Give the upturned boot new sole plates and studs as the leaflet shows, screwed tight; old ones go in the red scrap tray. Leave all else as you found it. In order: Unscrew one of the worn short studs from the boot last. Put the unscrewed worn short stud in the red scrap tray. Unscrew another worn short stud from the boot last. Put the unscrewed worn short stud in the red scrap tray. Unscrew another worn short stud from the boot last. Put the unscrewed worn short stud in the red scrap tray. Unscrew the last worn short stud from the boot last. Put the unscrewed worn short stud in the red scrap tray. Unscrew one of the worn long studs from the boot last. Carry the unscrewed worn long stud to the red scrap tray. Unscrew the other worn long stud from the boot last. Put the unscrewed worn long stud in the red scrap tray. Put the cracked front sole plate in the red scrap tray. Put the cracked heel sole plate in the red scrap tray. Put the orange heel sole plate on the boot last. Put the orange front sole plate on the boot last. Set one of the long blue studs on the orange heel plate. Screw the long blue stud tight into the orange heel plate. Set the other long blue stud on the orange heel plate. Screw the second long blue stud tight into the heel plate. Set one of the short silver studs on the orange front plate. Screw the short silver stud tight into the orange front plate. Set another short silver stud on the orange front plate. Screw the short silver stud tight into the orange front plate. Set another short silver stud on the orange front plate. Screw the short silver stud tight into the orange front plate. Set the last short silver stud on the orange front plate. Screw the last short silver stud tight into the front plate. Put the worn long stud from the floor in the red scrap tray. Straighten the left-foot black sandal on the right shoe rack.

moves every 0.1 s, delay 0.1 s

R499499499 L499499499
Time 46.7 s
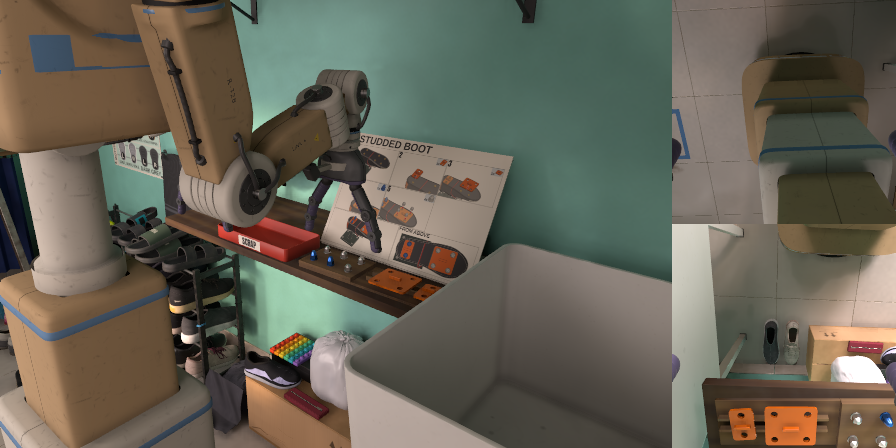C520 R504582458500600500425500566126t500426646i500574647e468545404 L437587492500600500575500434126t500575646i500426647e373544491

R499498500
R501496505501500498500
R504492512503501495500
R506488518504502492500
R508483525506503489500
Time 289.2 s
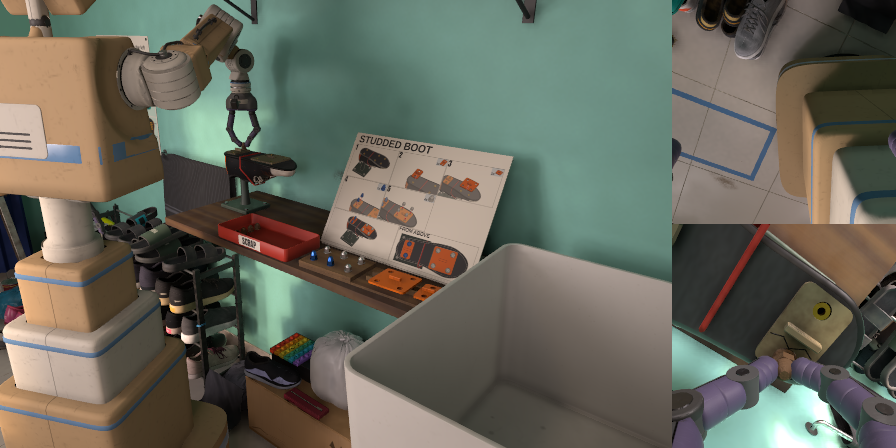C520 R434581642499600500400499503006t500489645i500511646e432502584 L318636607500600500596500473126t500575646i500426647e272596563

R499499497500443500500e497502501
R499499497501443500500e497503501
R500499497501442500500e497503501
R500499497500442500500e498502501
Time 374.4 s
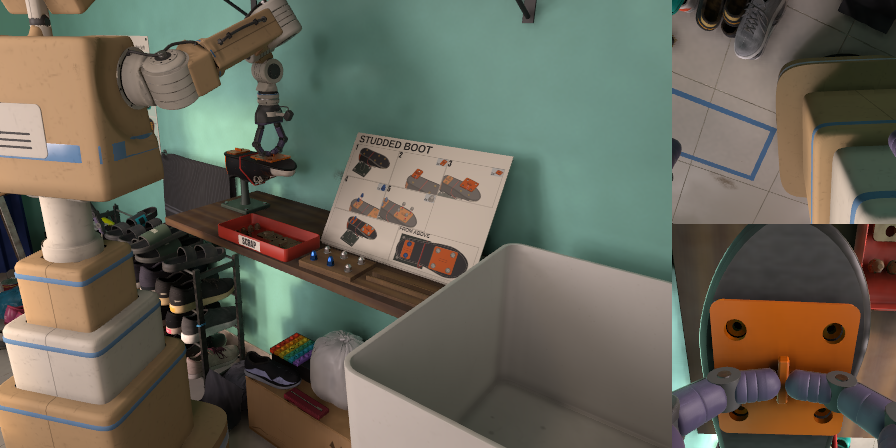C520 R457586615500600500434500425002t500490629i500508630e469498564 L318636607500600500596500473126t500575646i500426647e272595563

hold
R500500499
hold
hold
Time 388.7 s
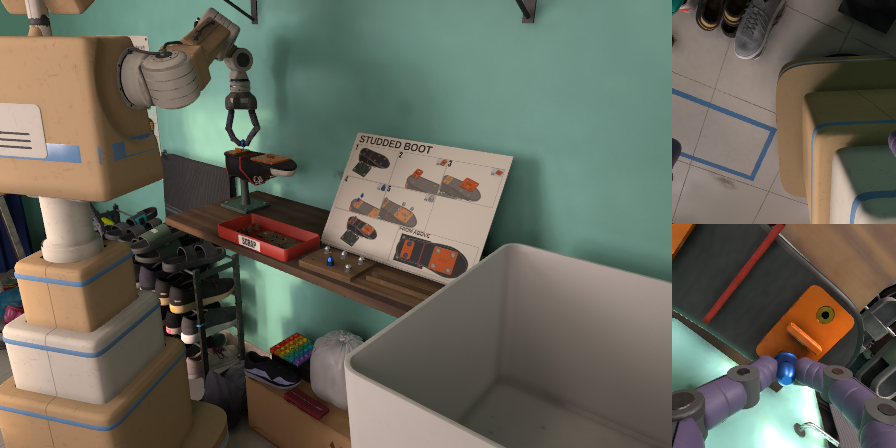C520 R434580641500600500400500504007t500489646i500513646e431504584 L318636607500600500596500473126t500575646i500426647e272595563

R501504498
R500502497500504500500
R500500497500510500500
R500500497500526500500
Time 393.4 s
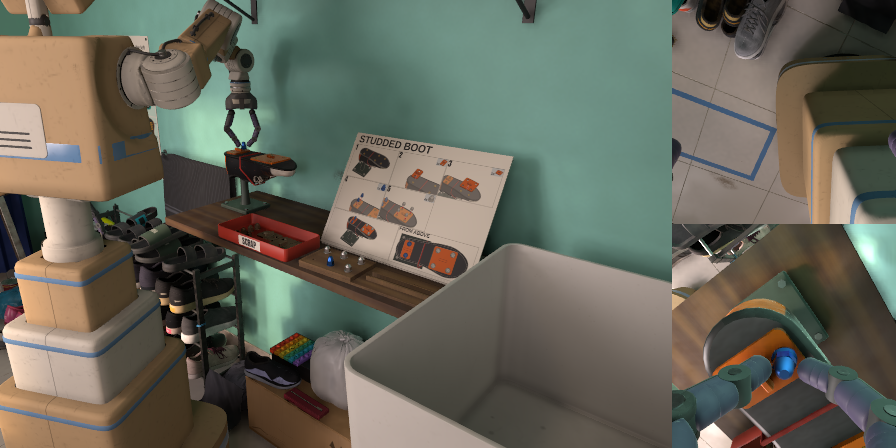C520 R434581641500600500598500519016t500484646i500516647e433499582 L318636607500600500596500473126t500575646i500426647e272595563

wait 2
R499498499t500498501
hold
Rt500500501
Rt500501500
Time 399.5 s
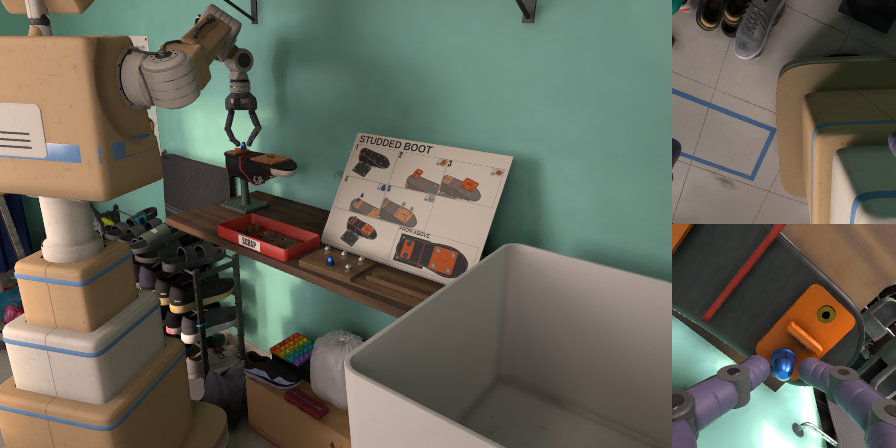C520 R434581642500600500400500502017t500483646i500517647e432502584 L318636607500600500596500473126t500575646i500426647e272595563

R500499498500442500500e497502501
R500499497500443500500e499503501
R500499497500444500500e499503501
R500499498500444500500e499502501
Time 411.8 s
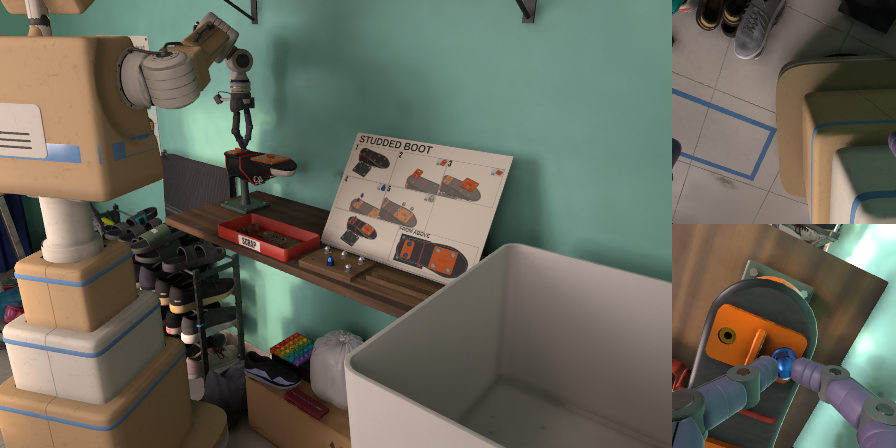C520 R434581642500600500534500594006t500489646i500511646e429506585 L318636607500600500596500473126t500575646i500426647e272595563

hold
hold
hold
Rt500508497i500489496
R500499497501499500500t500501500i500499500
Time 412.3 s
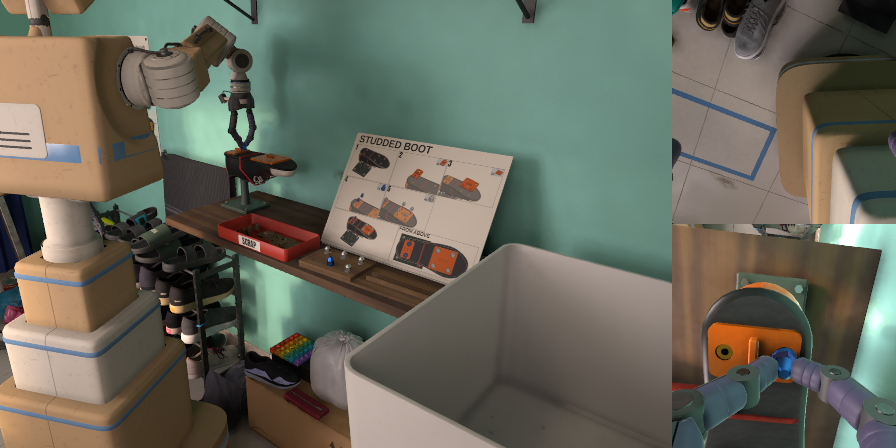C520 R434581642500600500560501580006t500489646i500511646e428508586 L318636607500600500596500473126t500575646i500426647e272595563

R500499497500496500500t500498500i500502500
R500499498500490500500t500496500i500503500
R499499498500472500500
R500499497500453500500i500502500
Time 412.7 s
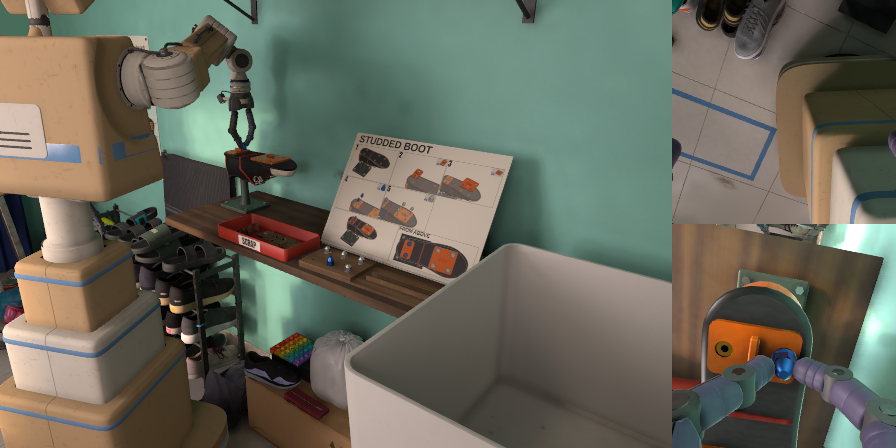C520 R434581642500600500550500586012t500485646i500514646e428508586 L318636607500600500596500473126t500575646i500426647e272595563

R501498497500444500500
R500498497501444500500t500499500
R500499497500443501500i500501500e503497499
R500499498500443501500t500499500e498502501
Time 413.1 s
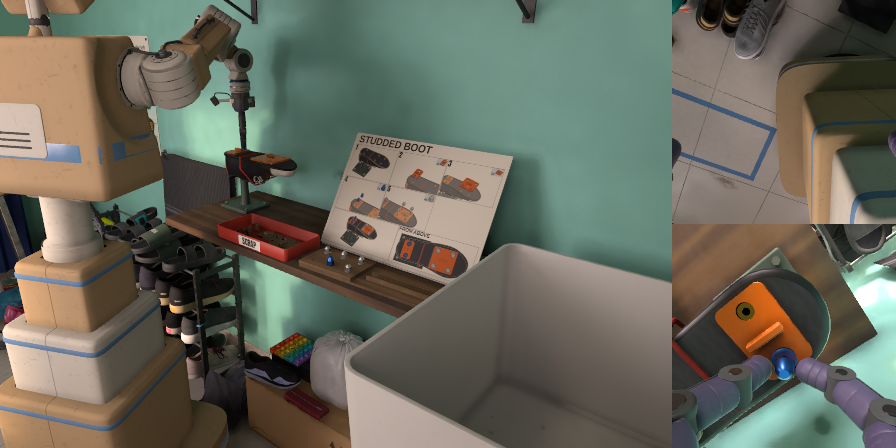C520 R434581641500600500472500596015t500484646i500515646e431502584 L318636607500600500596500473126t500575646i500426647e272595563

R500499499500443500500e498505502
R500499498501443500500i500501500e498503501
R500499497500443500500e498502501
R500499497500443500500e498502501
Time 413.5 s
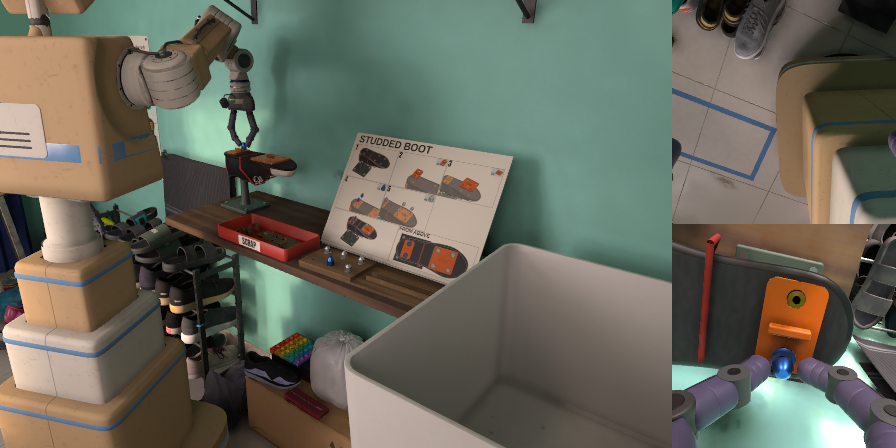C520 R434581642500600500415500552016t500483646i500516646e432502584 L318636607500600500596500473126t500575646i500426647e272595563

R500499498500443500500e498503501
R500499498500443500500e498503501
R500498498500442500500e498502501
R500498498500442500500e498502501
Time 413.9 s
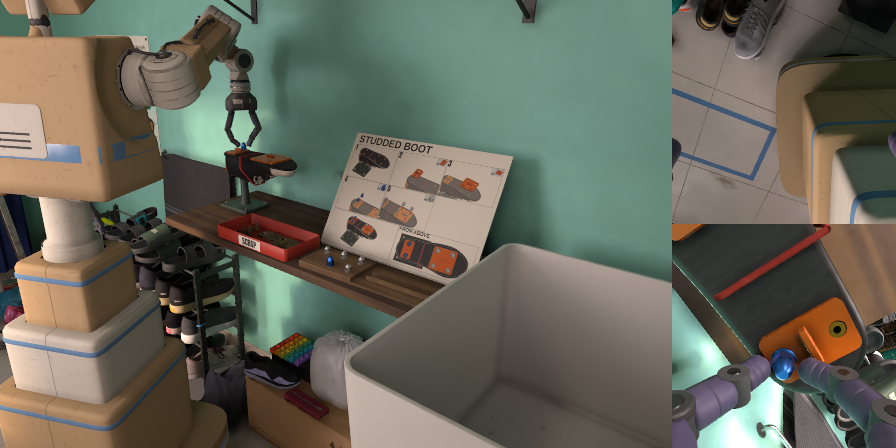C520 R434581642500600500407500463017t500483646i500517646e432502584 L318636607500600500596500473126t500575646i500426647e272595563

R500499498501442500500e499502501
R500499498501443500500e499503501
R500499497500443500500e498502501
R500499497500442500500e497502501
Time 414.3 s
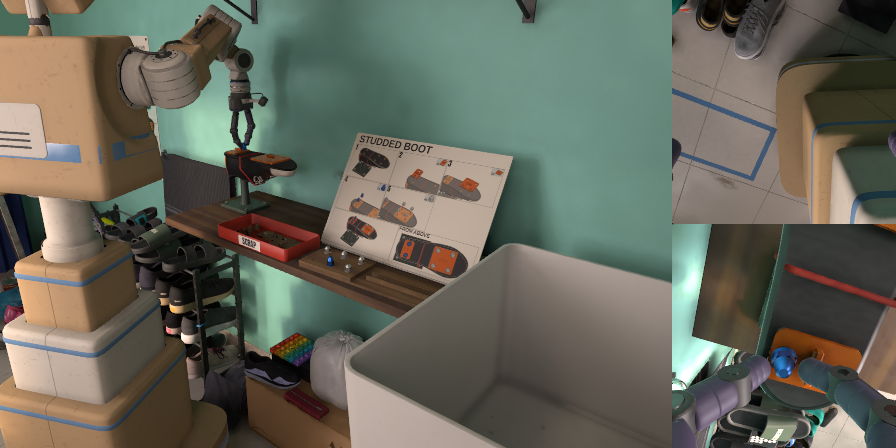C520 R434581642500600500467500406017t500483646i500517646e432502584 L318636607500600500596500473126t500575646i500426647e272595563

R500499498500442500500e498502501
R500499498500443500500e499503501
R500499498501444500500e499503501
R500499498501442500500e499503501
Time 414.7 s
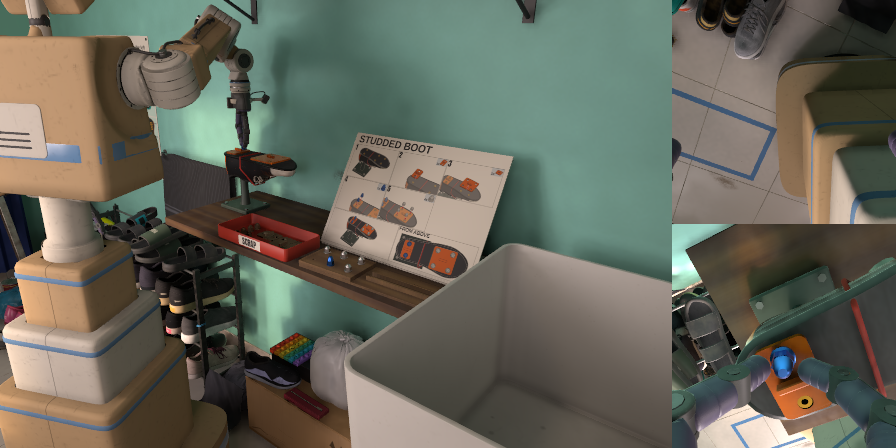C520 R434581641500600499539500408017t500483646i500517646e432502584 L318636607500600500596500473126t500575646i500426647e272595563

R501499498500443500500e498502501
R500499498500443500500e498502501
R500499498500443500500
R500499498500448500500
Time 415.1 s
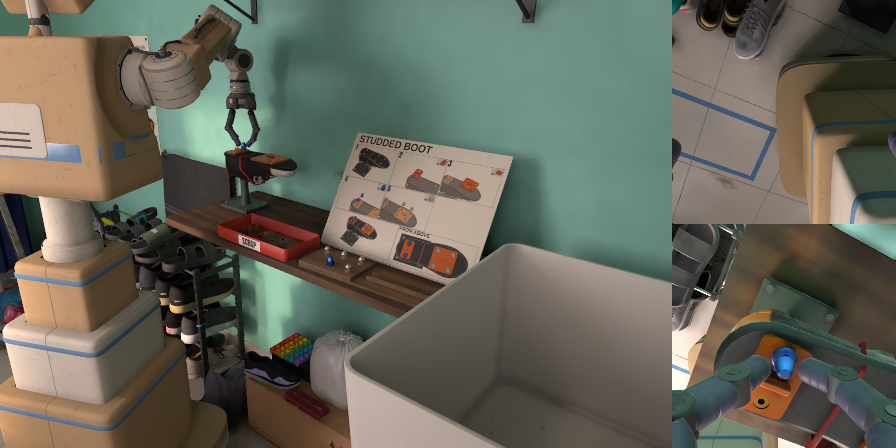C520 R434581642500600500598500478017t500483646i500517646e432502584 L318636607500600500596500473126t500575646i500426647e272595563

R500498498500466500500
R500499498500487500500
hold
Rt500499500
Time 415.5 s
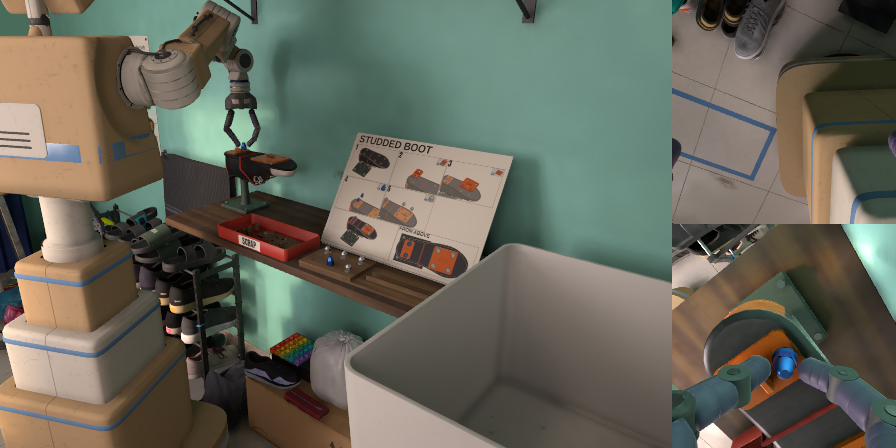C520 R434581642500600500598500519016t500484646i500517646e432499583 L318636607500600500596500473126t500575646i500426647e272595563

Rt500504500i500495500
hold
Rt500504500
Ri500501500
R500499498501501501500t500505498i500491497
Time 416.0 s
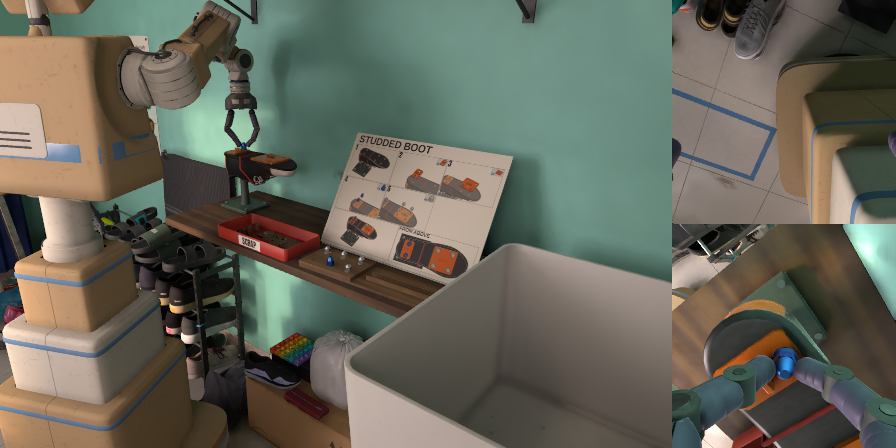C520 R434581642500600500598500519011t500487646i500514647e432499583 L318636607500600500596500473126t500575646i500426647e272595563

R500499498501503501500
R501499498500508500500i500490496
R500499498500527500500t500505498i500491497
R500499498500546500500i500492497e494516506
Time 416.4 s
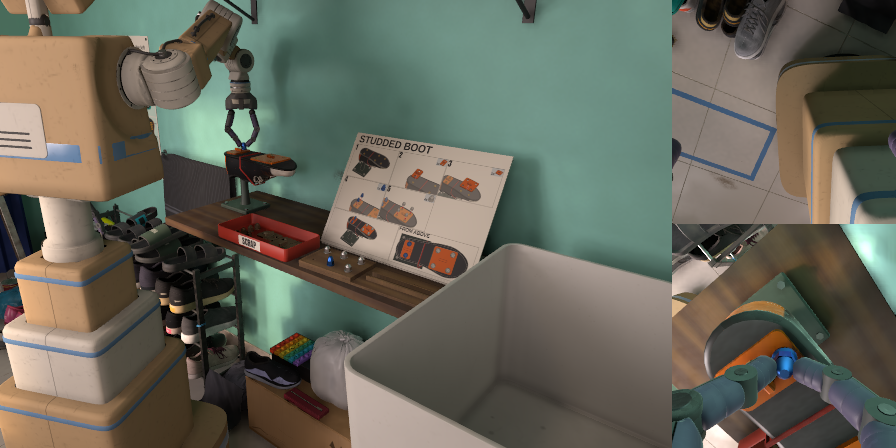C520 R434581642500600500599500515009t500488646i500513647e433499583 L318636607500600500596500473126t500575646i500426647e272595563

R500499498500555500500
R500499498500557500500t500506498i500492497
R500499498500558500500t500507497i500490496e492509503
R500499497499557500500e495504502
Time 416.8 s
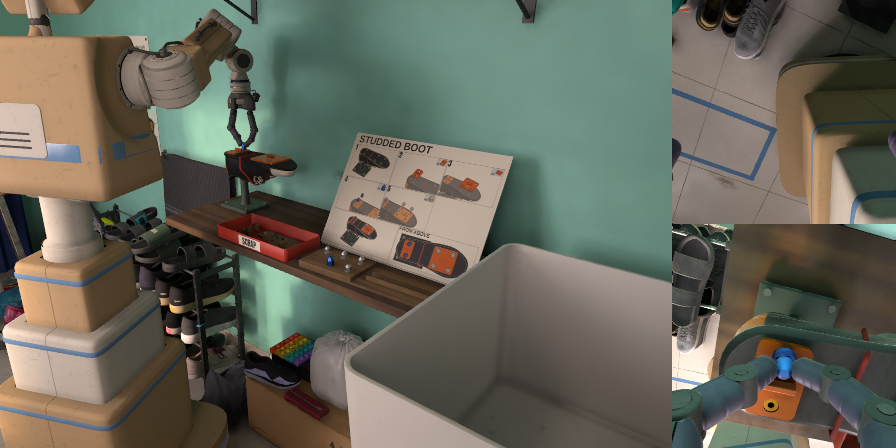C520 R434581642500600500581501442008t500488646i500512646e431505585 L318636607500600500596500473126t500575646i500426647e272595563

R500499497500556500500t500508497i500487495e495502500
R500499497500558499500e497502501
R500499497500558500500t500510496i500485494e498501500
R500499497500557500500t500511495i500484493e498503501
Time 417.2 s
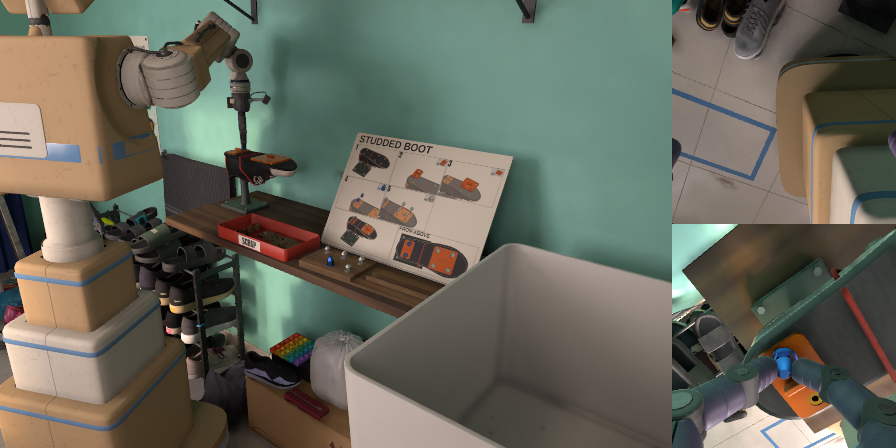C520 R434581642500600500521500402007t500488645i500512646e430506585 L318636607500600500596500473126t500575646i500426647e272595563

R500499497500557500500t500512495i500483492e498503501
R500499498500557500500e496503501
R500499497500557500500t500514494i500481491e498502501
R500499497500558500500t500514493i500479490e499502501
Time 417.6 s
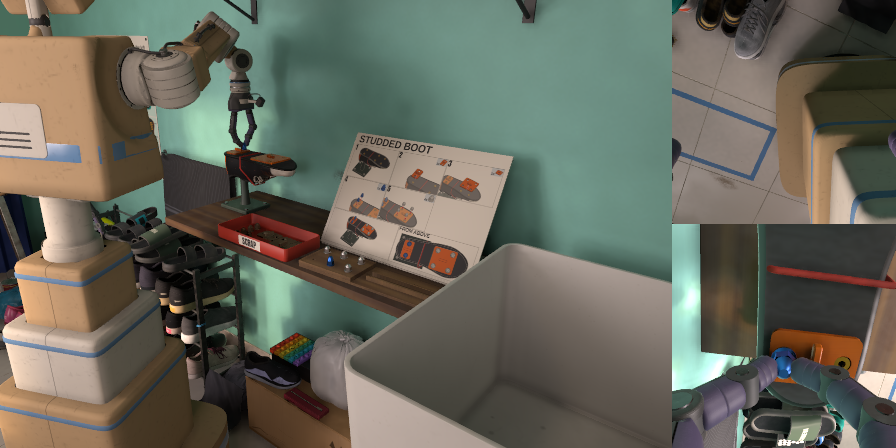C520 R434581642500600500433500426006t500489646i500511646e430506585 L318636607500600500596500473126t500575646i500426647e272595563

R500500497500557500500e498501500
R500499497500558500500t500516493i500478489e498503501
R500499497500558500500e498503501
R500500497500557500500e498503501
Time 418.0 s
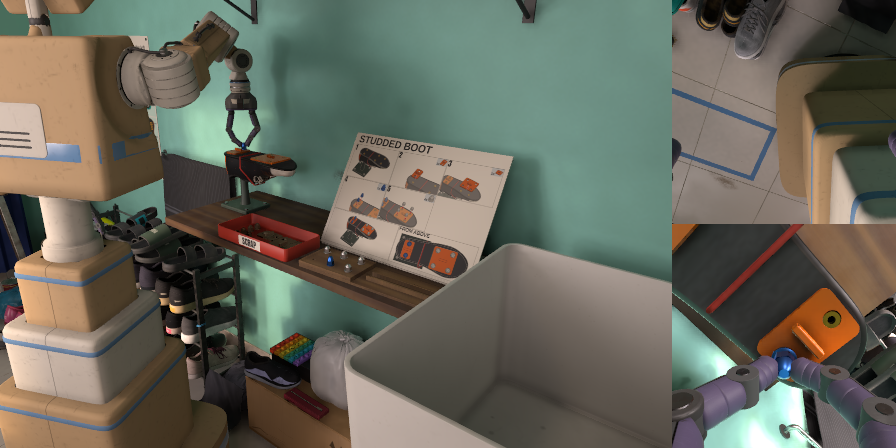C520 R434581642500600500400500501006t500489645i500511646e430506585 L318636607500600500596500473126t500575646i500426647e272595563

R500499497500557500500e498503501
R500500497500558500500e498503501
R499500497500557500500e499501500
R499500497500558500500e499501500
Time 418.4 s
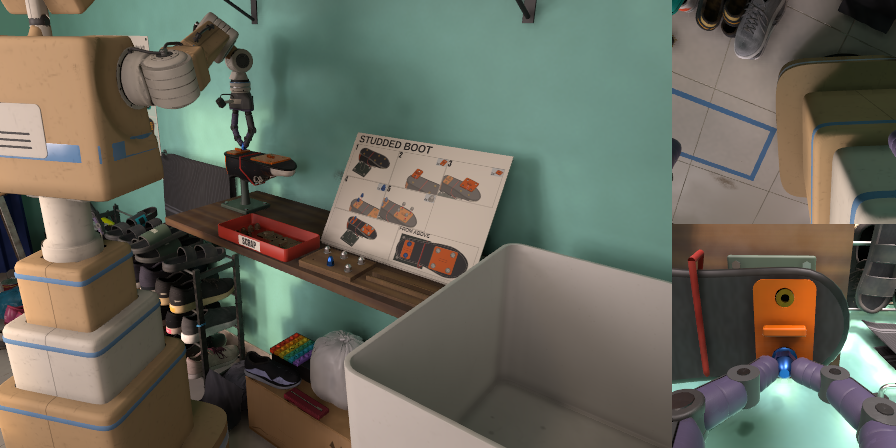C520 R434581642500600500434500575006t500489646i500511646e429506585 L318636607500600500596500473126t500575646i500426647e272595563

R500499497500558500500e500502501
R500500498500558500500e498503501
R500500498500557500500e498505502
R500499497501554500500
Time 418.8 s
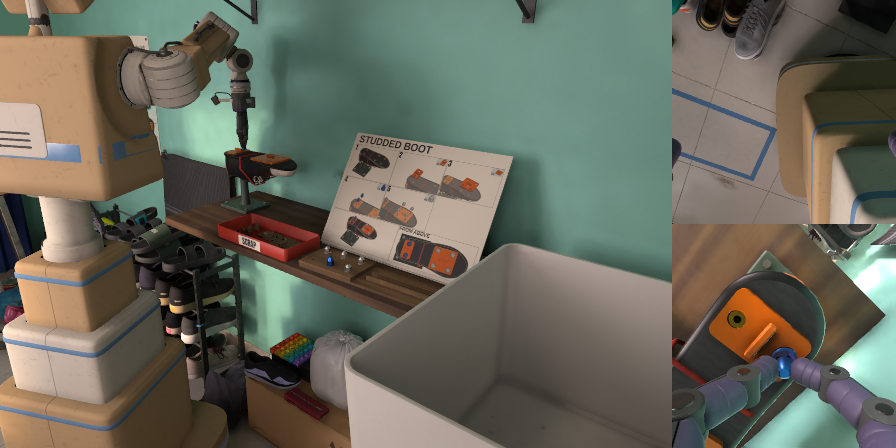C520 R434581642500600499503501600006t500489646i500511646e429506585 L318636607500600500596500473126t500575646i500426647e272595563

R500500498501534500500
R500500498500512500500
hold
hold
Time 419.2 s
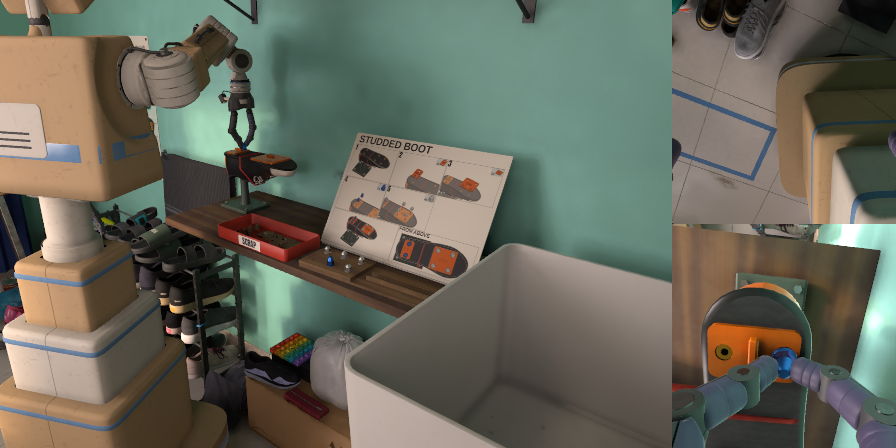C520 R434581642500600500561500579006t500489646i500511646e428508586 L318636607500600500596500473126t500575646i500426647e272595563

Rt500512494i500483492
R500499498500498500500t500504498i500494498
R500499498500495500500t500499500i500501500
R500499497500489500500t500497500i500503500
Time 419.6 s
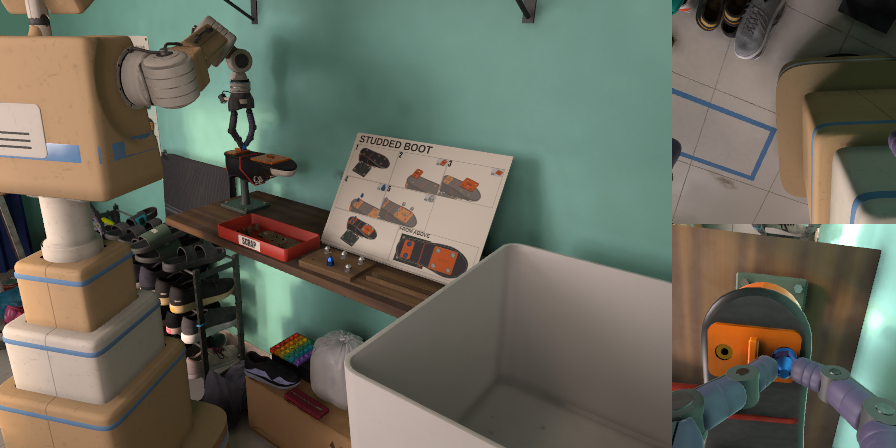C520 R434581642500600500560500580006t500488646i500511646e428508586 L318636607500600500596500473126t500575646i500426647e272595563

R500499497500470500500t500497500i500504500
R500499498500452500500
R500498497500443500500t500498500
R500498497500440501500e505491497
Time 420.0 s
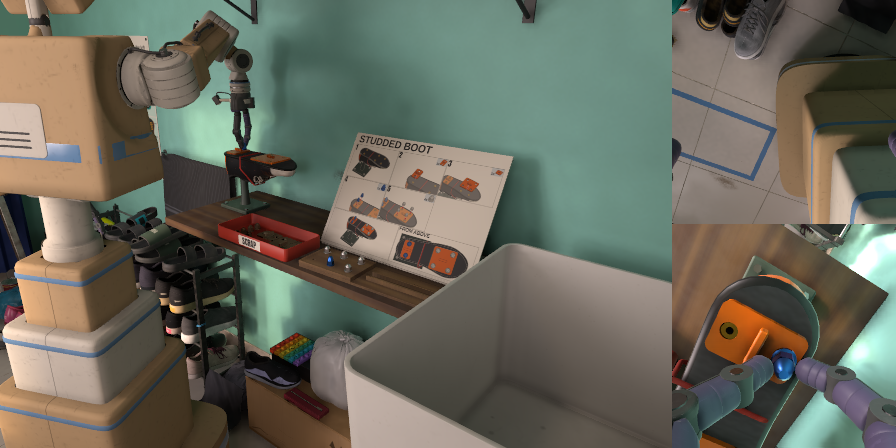C520 R434581642500600499523500597013t500485646i500515646e430505585 L318636607500600500596500473126t500575646i500426647e272595563

R500498497500439501500e502498499
R500499498501440500500t500499500e500501500
R500499498501439500500e499503501
R500499498500441500500i500501500
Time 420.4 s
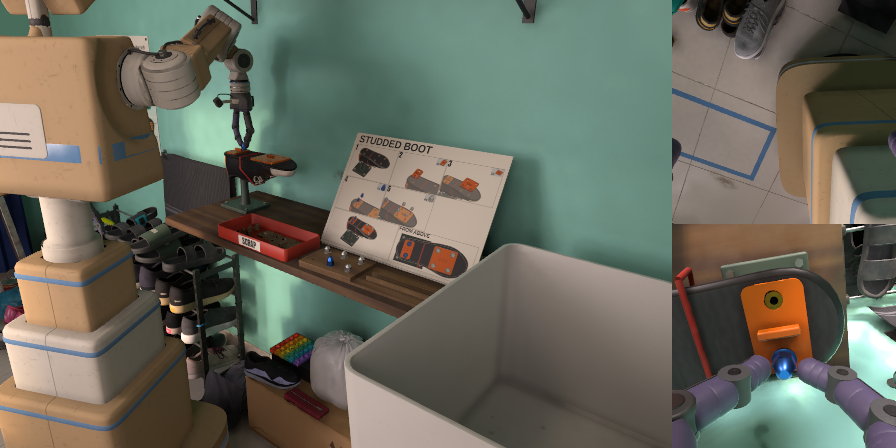C520 R434581642500600500431500572016t500483646i500516646e432502584 L318636607500600500596500473126t500575646i500426647e272595564

R500499498500441500500e497502501
R500499498500439500500e497505502
R500499498500439500500e497505502
R500499497500439500500e498503501
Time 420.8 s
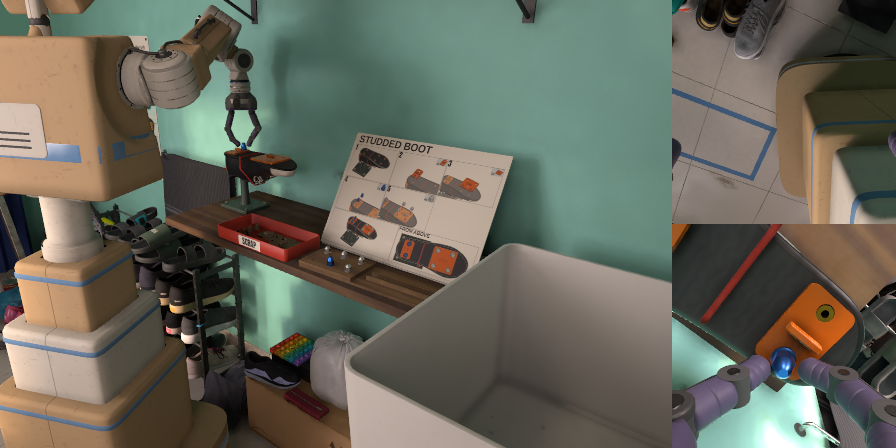C520 R434581642500600500400500504017t500483646i500517646e432502584 L318636607500600500596500473126t500575646i500426647e272595563

R500499498500440500500e498502501
R500499498500441500500e499502501
R500499498500441500500e498502501
R500499497500439500500e499503501
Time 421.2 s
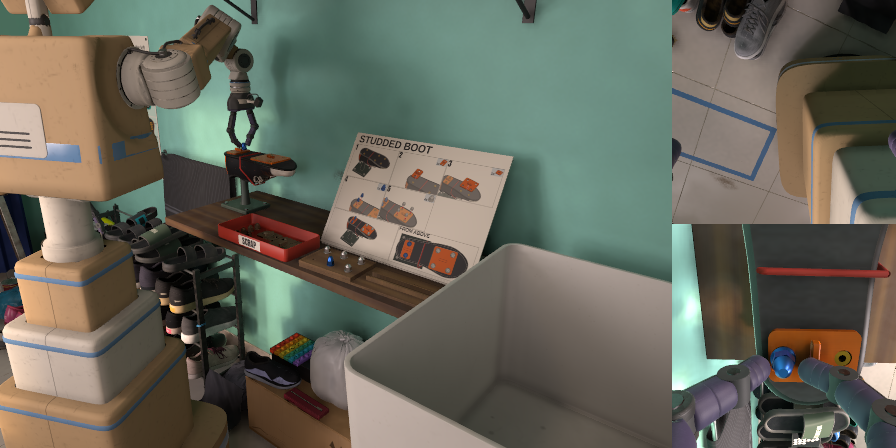C520 R434581642500600500433500426017t500483646i500517646e432502584 L318636607500600500596500473126t500575646i500426647e272595563

R500499498501440500500e499503501
R500499498501443500500e499503501
R500499498500465500500
R500499498500487500500
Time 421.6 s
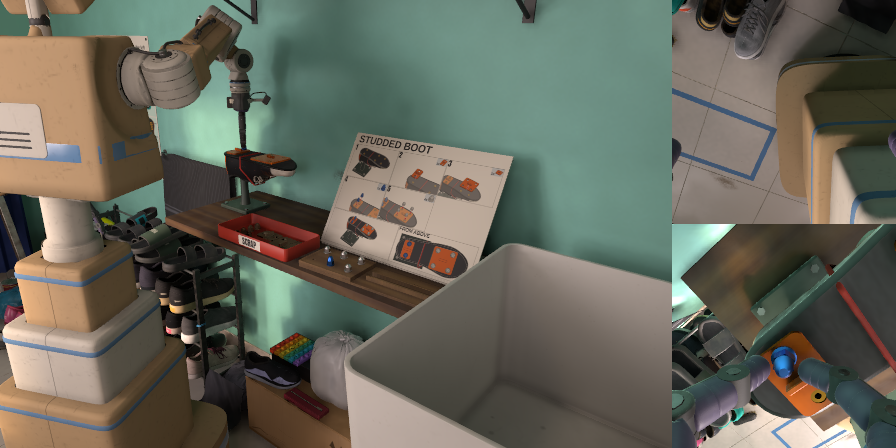C520 R434581642500600500521500402017t500483646i500517646e432502584 L318636607500600500596500473126t500575646i500426647e272595564

R500499498
hold
Rt500505500i500496500
hold
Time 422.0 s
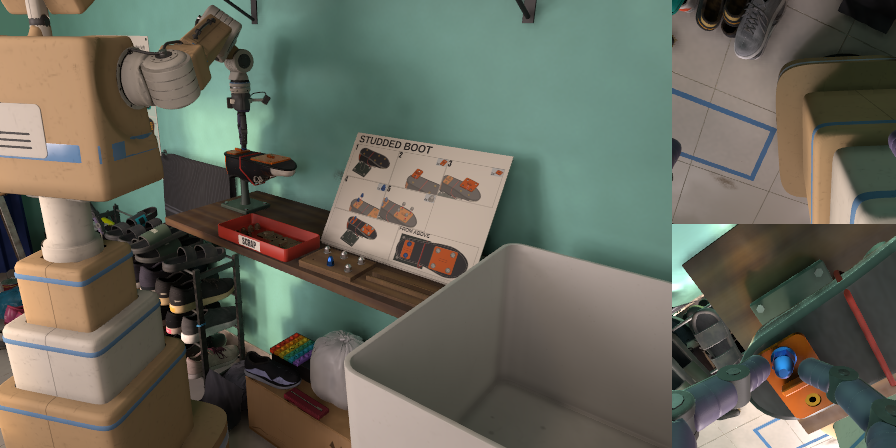C520 R434581642500600500526500403017t500483646i500517646e432502584 L318636607500600500596500473126t500575646i500426647e272595564

R500499498500501500500t500505500i500496500
Rt500499500i500495500
R500499497500501500500t500499500i500495500
R500499497500503500500t500507498i500492497
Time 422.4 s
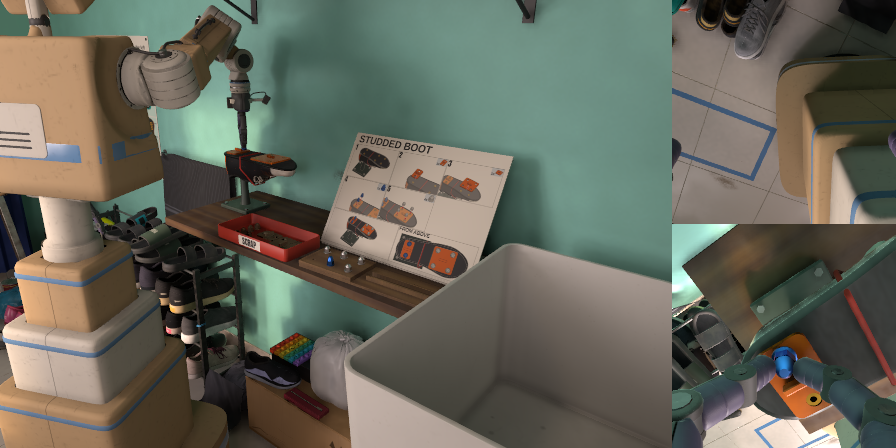C520 R434581642500600500525500403010t500486646i500513647e432502584 L318636607500600500596500473126t500575646i500426647e272595564

R500499498500508500500t500514495i500485493
R500499499500526500500t500519491i500479488
R501499498500545500500t500517492
R501499497500554500500t500516493i500480490e495511504
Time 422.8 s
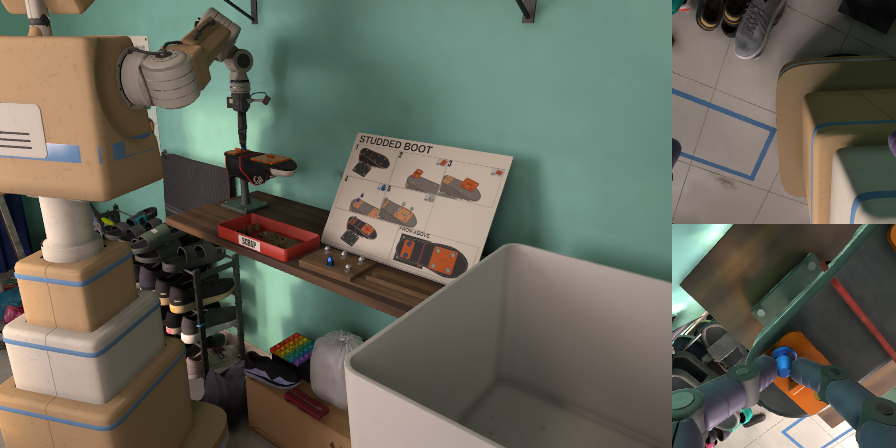C520 R434581642500600500497500400006t500489646i500511646e431503584 L317636607500600500596500473126t500575646i500426647e272595564

R501499497500555500500t500517492i500477488e496506502
R501499497500557499500e497502501
R501499497500555499500i500477489e498502501
R500499496500556500500e498501500
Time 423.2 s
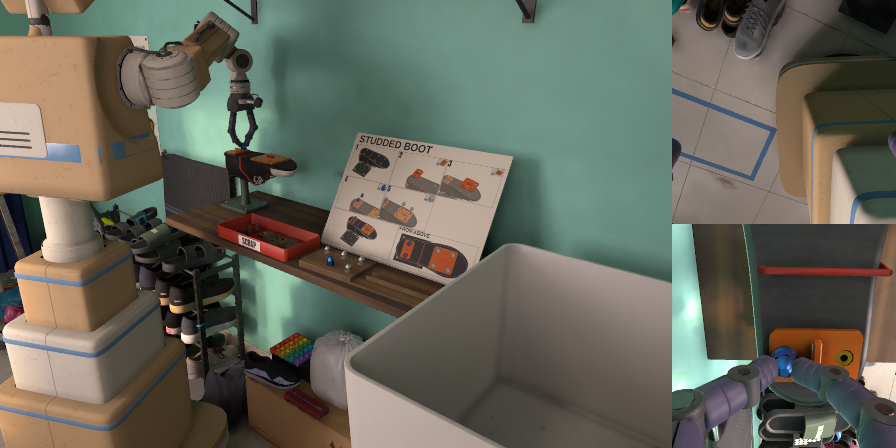C520 R434581642500600500426500433006t500489646i500511646e430506585 L317636607500600500596500473126t500575646i500426647e272595563

R500499496500556500500e498503501
R500499496500555500500e498503501
R500499497500555500500e498502501
R500499497500556501500e498501500
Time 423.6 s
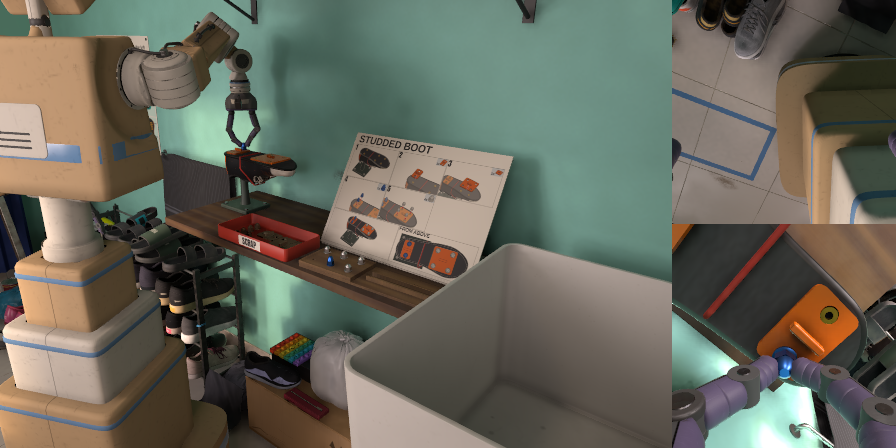C520 R434581642501600500400501509006t500489646i500511646e430506585 L318636607500600500596500473126t500575646i500426647e272595564

R500499496500552501500e500503501
R499499496500533500500e499503501
R499499497
hold
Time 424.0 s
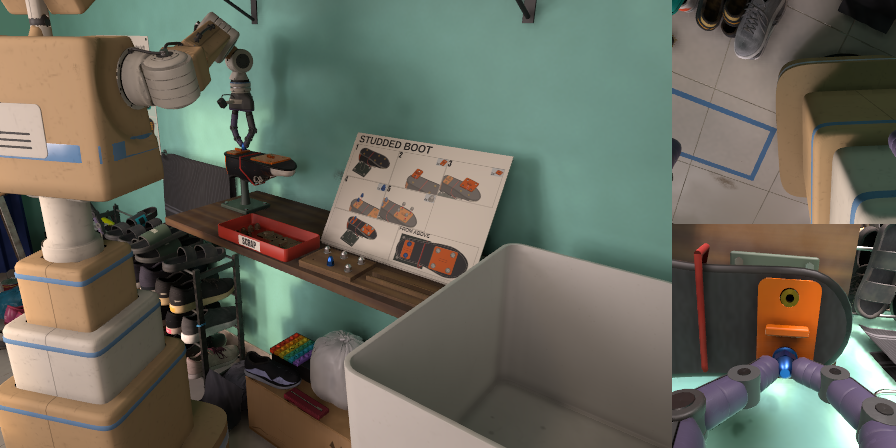C520 R434581642500600500423500564006t500489646i500511646e430506585 L318636607500600500596500473126t500575646i500426647e272595564

hold
Rt500512495i500482492
Rt500504499i500494498
R499499497500498500500t500499500i500501500
R500499497500496500500t500497500i500503500
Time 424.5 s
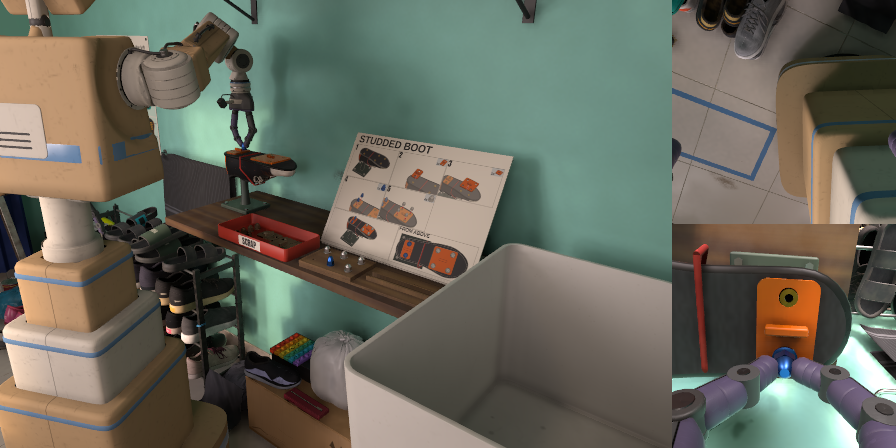C520 R434581642500600500423500564006t500488646i500512646e429506585 L318636607500600500596500473126t500575646i500426647e272595564

R500501497t500496499i500505500
R500503497
R500503498i500502500
R501502498t500499500i500501500
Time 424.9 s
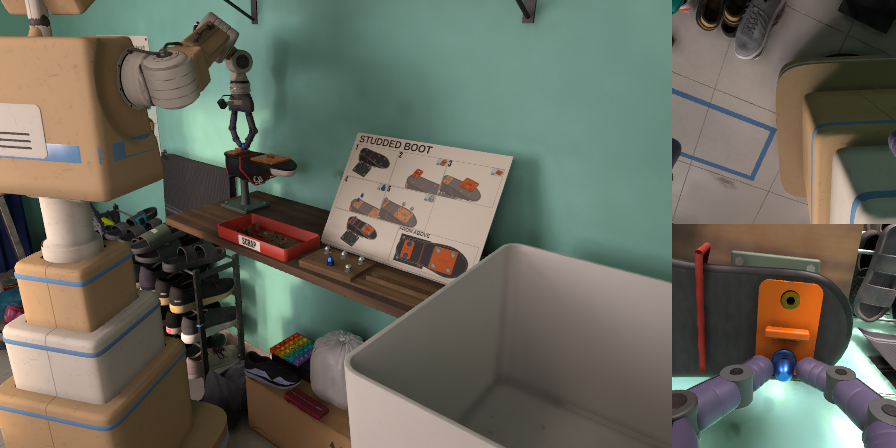C520 R434582642500600499421501561015t500484646i500516647e430506585 L318636607500600500596500473126t500575646i500426647e272595564

Rt500499500
hold
hold
Rt500504500i500495500
hold
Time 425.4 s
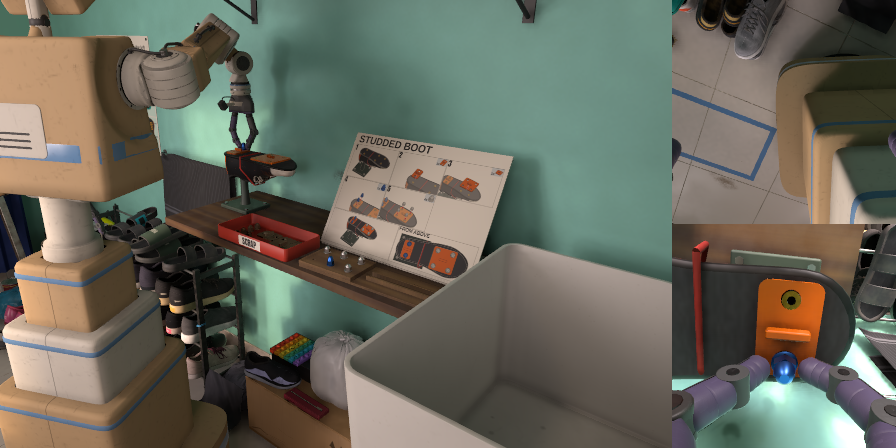C520 R434583642500600499421501561017t500483646i500517647e430507585 L318636607500600500596500473126t500575646i500426647e272595564

Ri500495500
Rt500499500i500498499
Rt500508497i500487494
Rt500516492i500475487
R500499497t500522489i500468482
hold
R500498497501506500500
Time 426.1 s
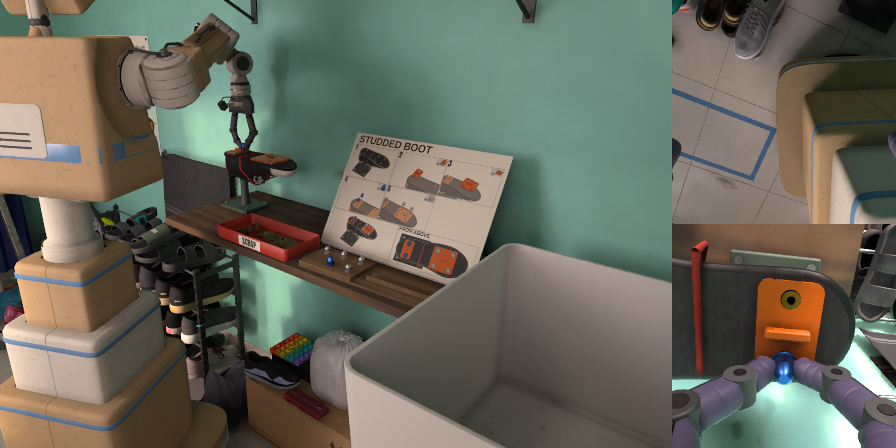C520 R434583642500600499421501561008t500488645i500512646e430507585 L318636607500600500596500473126t500575646i500426647e272595564

R500499497500519500500i500470483e497503501
R500499497500528500500
R500498497500531500500e497503501
R500499497500531500500e501501501
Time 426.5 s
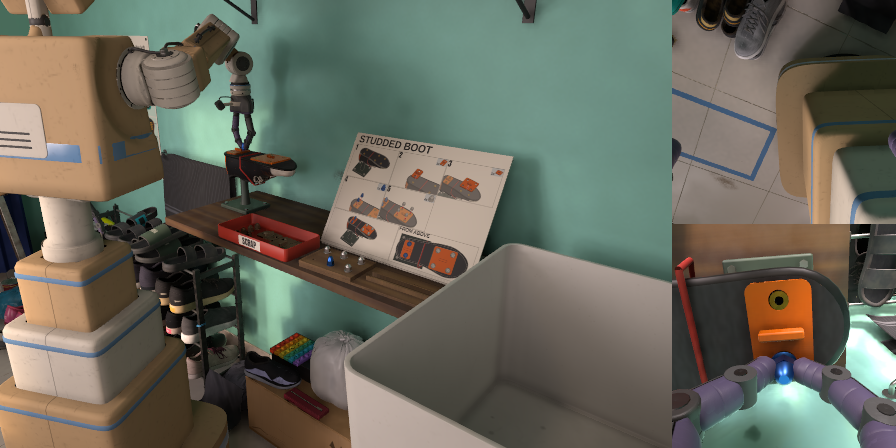C520 R434583642500600500437500578008t500488645i500512646e430507586 L318636607500600500596500473126t500575646i500426647e272595564

R500499497500531500500e501501501
R500499497500524500500
R500499497500512500500
hold
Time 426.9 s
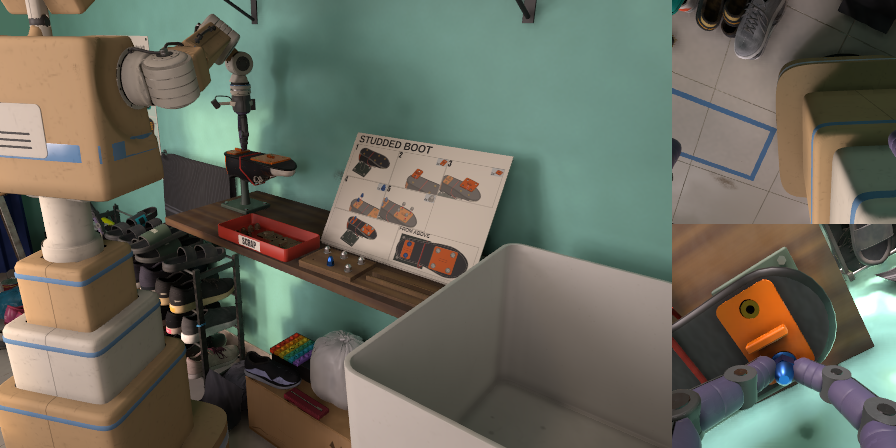C520 R434583642500600500474500597008t500488645i500512646e430507586 L318636607500600500596500473126t500575646i500426647e272595563

hold
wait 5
Rt500510496i500484493
R500498496t500501500i500499500
Rt500498500i500502500
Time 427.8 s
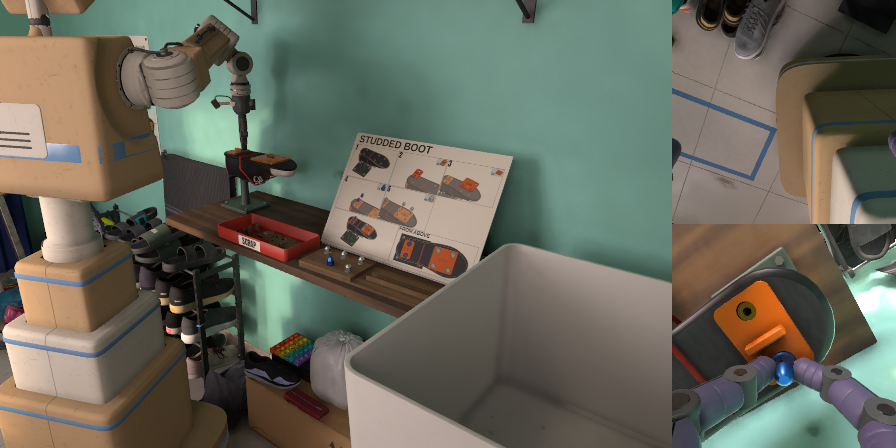C520 R434583642500600499476500597008t500487645i500512646e429508586 L318636607500600500596500473126t500575646i500426647e272595564

R500499497t500496500i500503500
hold
hold
Rt500500499
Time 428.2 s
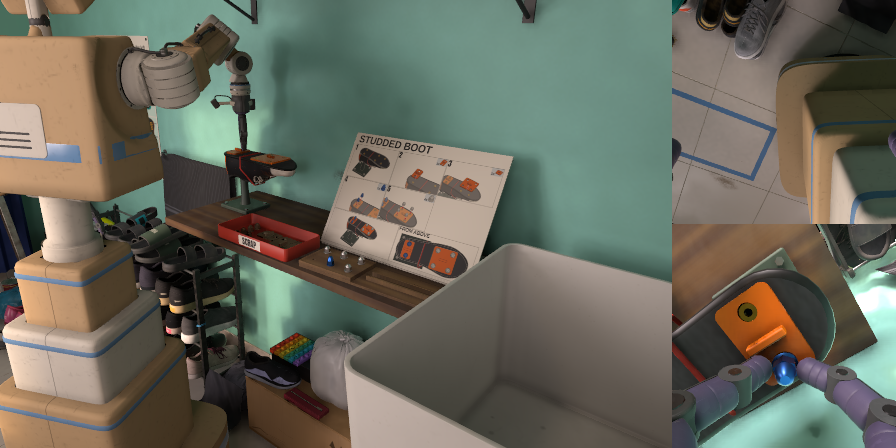C520 R434583641500600499477501597016t500483645i500516646e430507586 L318636607500600500596500473126t500575646i500426647e272595564

Rt500501500
Rt500501500i500501500
Rt500499501
R500493497t500498501i500501500
R500482497i500501500e500489498
R496479488500498500500i500501500e511477492
R489480472500496500500t500499500e531467484
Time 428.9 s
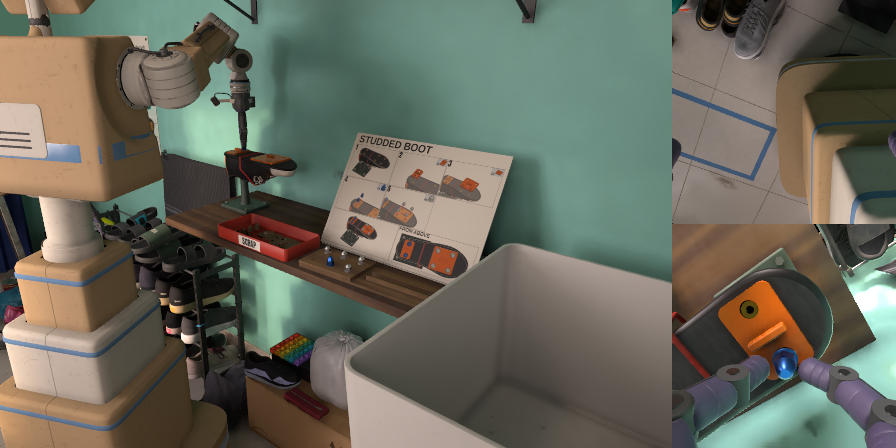C520 R434580642500600500477500597018t500483646i500517647e429505585 L318636607500600500596500473126t500575646i500426647e272595564

R482486458500494500500e542468478
R478491449500493500500e540474475
R478499444500493501500e534481476
R481504441499494501500e531489479
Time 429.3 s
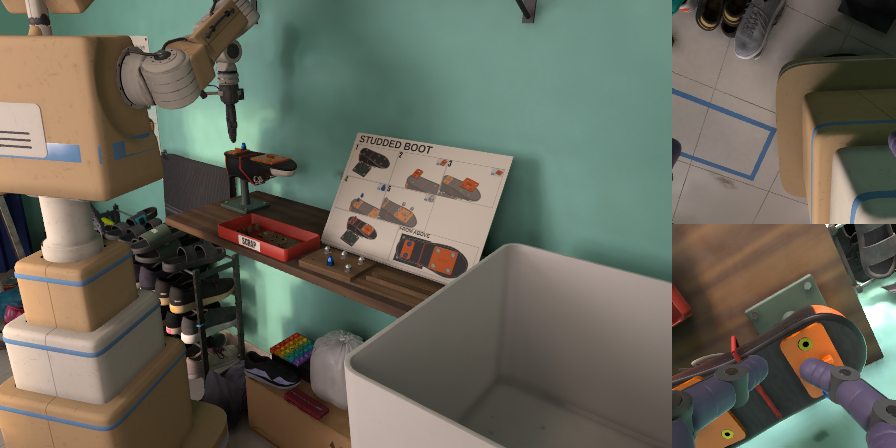C520 R427574626501600501469500595019t500482646i500518647e445491576 L318636607500600500596500473126t500575646i500426647e272595563

R493510442499494501500e532497481
R511518447498493501500
R526525453498493501500
R535529459498494501500
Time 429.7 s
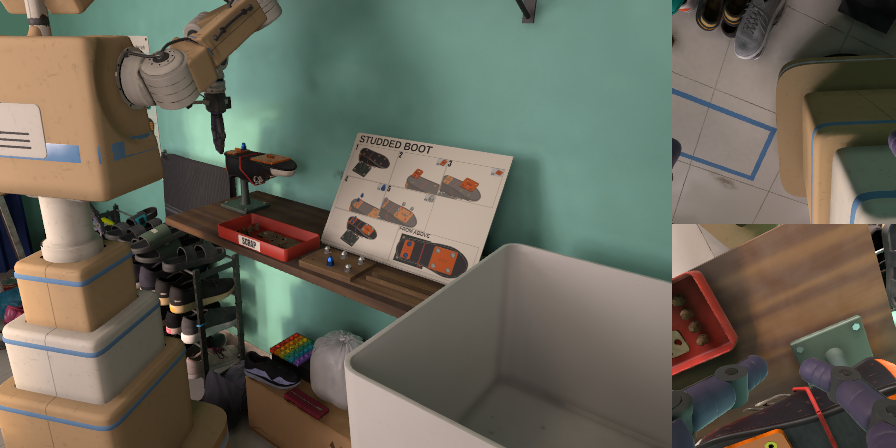C520 R424578603501600501460499592020t500482646i500518647e460489566 L317636607500600500596500473126t500575646i500426647e272595564

R538530462499494500500
R538529464499493500500
R539530464501493502500
R540530464505493505500
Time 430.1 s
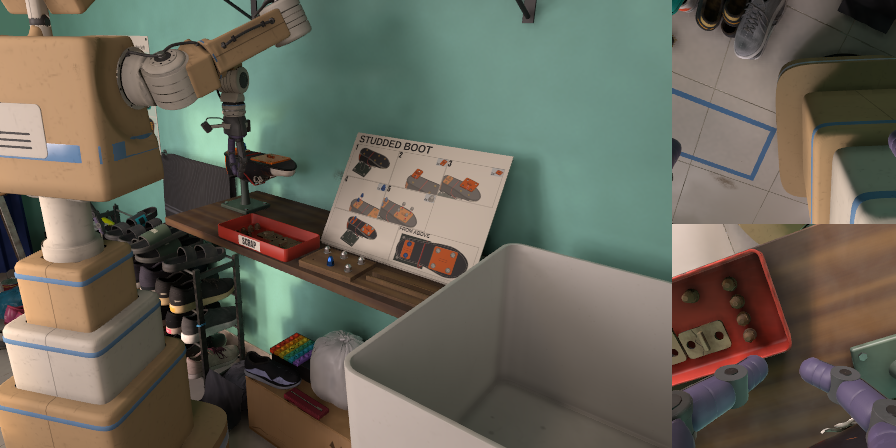C520 R438590589500600500453500588020t500482646i500518647e476498555 L318636607500600500596500473126t500575646i500426647e272595564

R540529462508493507500e543544427
R539527461510494508500e534552411
R539524460509494504500e517546413
R540520458505494498500
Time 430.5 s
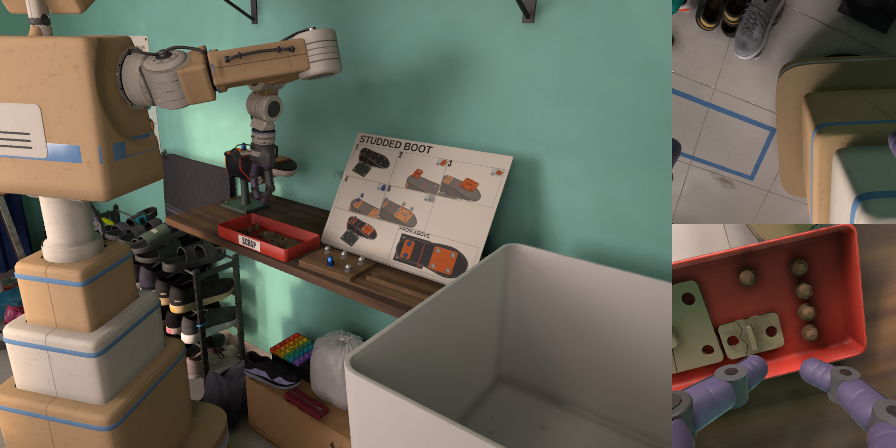C520 R456604572489599510444485581020t500482646i500518647e493516525 L318636607500600500596500473126t500575646i500426647e272595563

R538513457502494495500
R537507455500494494500
R537503453500494493500e484510443
R536501452501494493500e480495446
